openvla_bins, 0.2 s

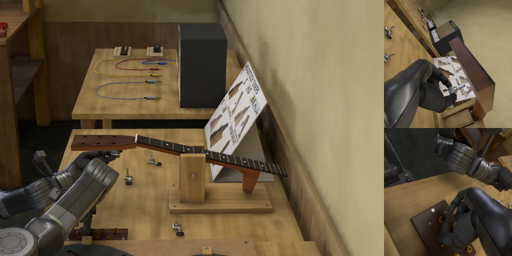R -284 261 1503, -1 92 39, -55 -33 77, 11, tips 17 28 106, 18 65 107, 6 43 74, -10 40 66, -21 39 60. L -229 80 1676, 97 -22 0, 9 39 -92, 5, tips 17 -33 124, 16 -61 126, 7 -45 62, -10 -43 56, -22 -42 51. Base. Camera 865, 2 -92 -39

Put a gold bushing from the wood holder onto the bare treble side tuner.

128 128 128 129 127 128 31 128 128 128 128 128 128 128 128 128 128 128 128 128 128 128 128 128 128 128 128 128 0 128 128 128 128 128 128 128 128 128 128 128 128 128 128 128 128 128 128
